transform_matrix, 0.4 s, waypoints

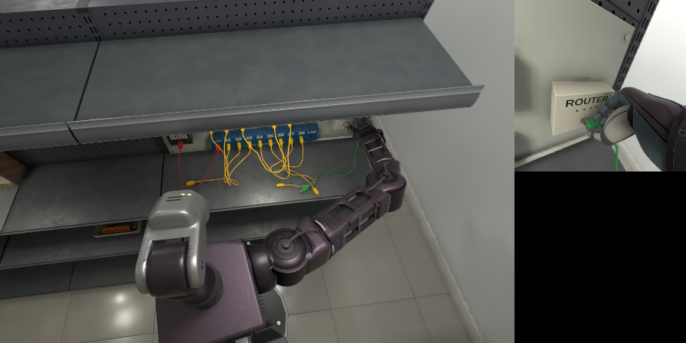R 514 -631 1193, 48 10 -87, 53 -82 20, 11, tips 14 25 105, 17 49 105, 3 48 106, -10 40 101, -24 45 92. Base. Camera -26 -81 2001, 48 -13 -87, -28 -96 -1
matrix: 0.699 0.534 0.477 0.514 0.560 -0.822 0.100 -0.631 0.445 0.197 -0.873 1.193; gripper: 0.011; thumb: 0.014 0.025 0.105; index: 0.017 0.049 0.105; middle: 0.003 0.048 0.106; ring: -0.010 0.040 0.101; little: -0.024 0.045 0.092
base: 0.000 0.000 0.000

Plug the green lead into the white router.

matrix: 0.571 0.654 0.496 0.522 0.688 -0.711 0.146 -0.633 0.448 0.258 -0.856 1.192; gripper: 0.001; thumb: 0.015 0.047 0.097; index: 0.017 0.038 0.101; middle: 0.003 0.042 0.103; ring: -0.010 0.041 0.102; little: -0.024 0.044 0.092
